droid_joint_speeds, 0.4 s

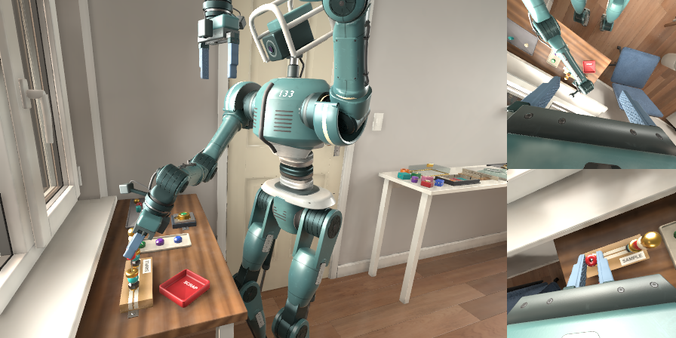R joints 43 -8 -46 66 -4 -93 -109, 574 -9 904, 45 -23 -86, -48 -88 -1, 19. L joints 143 18 -101 89 139 -99 70, 351 37 1335, 0 0 -100, 0 100 0, 110. Torso joints 472. Base. Camera 751 637 1287, -64 -72 -26, -75 65 4

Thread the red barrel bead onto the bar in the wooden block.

[-0.06, -0.01, -0.04, -0.18, -0.03, 0.21, 0.07, 1.00, 0.00, 0.00, 0.00, 0.00, 0.00, 0.00, 0.00, 0.00, 0.000, 0.000, 0.000, 0.000]
